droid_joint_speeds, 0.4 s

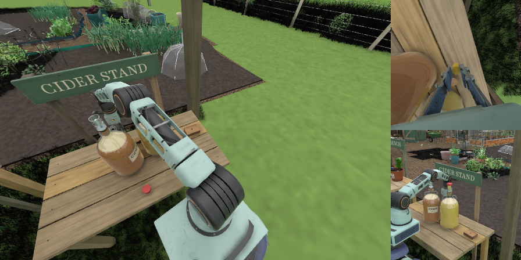R joints -7 71 13 46 -11 62 -61, 697 150 105, 1 5 -100, 97 -23 0, 24. Torso joints 272. Base. Camera -17 90 783, 52 -37 -77, -58 -81 0

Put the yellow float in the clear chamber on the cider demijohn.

[-0.03, -0.45, -0.08, 0.19, 0.13, 0.25, 0.58, 0.84, 0.000, 0.000, 0.000, 0.000]
